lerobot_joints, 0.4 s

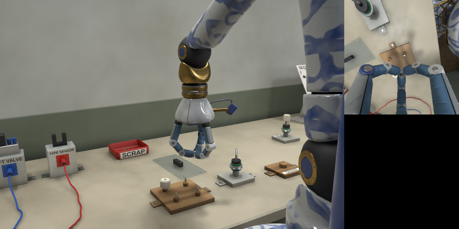R joints 21 8 27 122 -5 50 -120, 412 27 110, 1 0 -100, -62 78 0, 8, tips 0 -12 131, 11 6 131, -10 5 132. Torso joints 499. Base. Camera -187 387 379, 87 -44 -23, -45 -89 -3
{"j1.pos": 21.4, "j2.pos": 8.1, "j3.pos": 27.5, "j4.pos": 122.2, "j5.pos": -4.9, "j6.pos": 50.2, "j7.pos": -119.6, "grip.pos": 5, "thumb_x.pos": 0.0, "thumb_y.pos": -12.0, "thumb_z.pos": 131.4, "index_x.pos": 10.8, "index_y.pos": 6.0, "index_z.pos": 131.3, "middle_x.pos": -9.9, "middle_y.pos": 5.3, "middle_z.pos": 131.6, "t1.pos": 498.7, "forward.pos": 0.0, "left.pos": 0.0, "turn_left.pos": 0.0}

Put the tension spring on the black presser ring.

{"j1.pos": 30.4, "j2.pos": 10.7, "j3.pos": 22.5, "j4.pos": 116.3, "j5.pos": -5.3, "j6.pos": 53.8, "j7.pos": -140.0, "grip.pos": 0, "thumb_x.pos": 0.0, "thumb_y.pos": -7.8, "thumb_z.pos": 128.8, "index_x.pos": 3.8, "index_y.pos": 2.1, "index_z.pos": 126.4, "middle_x.pos": -2.9, "middle_y.pos": 1.5, "middle_z.pos": 126.6, "t1.pos": 498.7, "forward.pos": 0.1, "left.pos": 0.2, "turn_left.pos": 0.0}
